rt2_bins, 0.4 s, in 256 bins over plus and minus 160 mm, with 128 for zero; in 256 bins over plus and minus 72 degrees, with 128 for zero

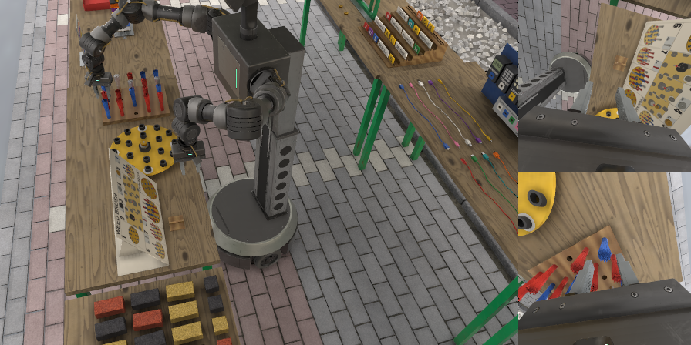R 600 -431 958, 0 0 -100, 91 -42 0, 42. L 420 319 1124, 0 0 -100, 98 -19 0, 42. Base. Camera 703 1362 2343, -31 -58 -75, -90 43 4

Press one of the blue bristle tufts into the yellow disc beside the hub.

0 130 130 104 128 128 128 158 128 128 128 128 128 128 158 128 128 128
